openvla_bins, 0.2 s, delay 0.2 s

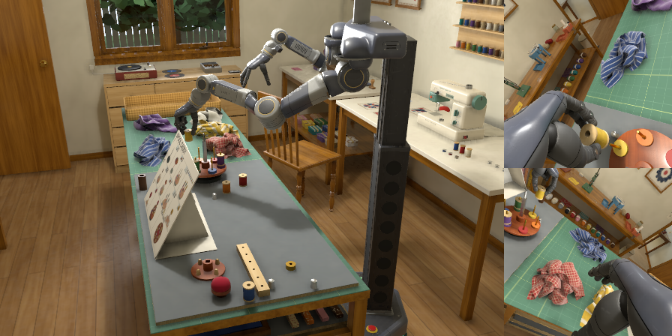R 19 -387 2233, 2 92 39, -98 9 -17, 96, tips 15 -12 123, 21 106 124, 4 106 125, -13 107 122, -28 104 102. L -258 -147 1955, 2 92 39, 91 15 -39, 24, tips 15 -25 124, 25 -63 126, 6 -65 125, -10 -42 56, -22 -42 51. Base. Camera 841, -2 -92 -39

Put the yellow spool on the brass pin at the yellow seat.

128 128 128 128 128 128 255 128 128 128 128 128 128 128 128 128 128 128 128 128 128 128 128 128 128 128 128 128 25 128 128 128 128 128 128 128 128 128 128 128 128 128 128 128 128 128 128
